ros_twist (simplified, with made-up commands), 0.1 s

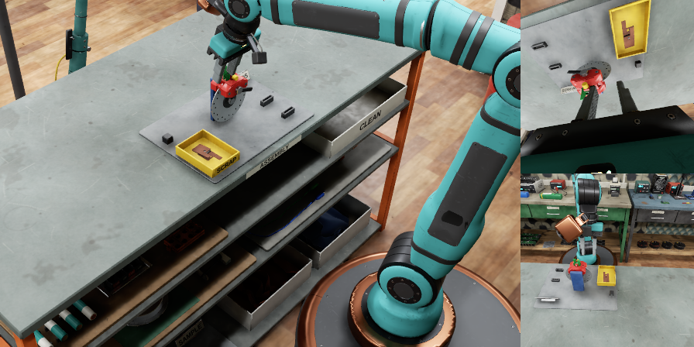R 558 138 188, 30 1 -95, -5 100 0, 34. Camera -399 1029 1071, 51 -54 -67, -70 -71 4

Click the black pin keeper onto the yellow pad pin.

twist: {linear: {x: 0.054, y: 0.172, z: -0.042}, angular: {x: 0.03, y: -0.19, z: 0.00}}
gripper: {position: 0.034}
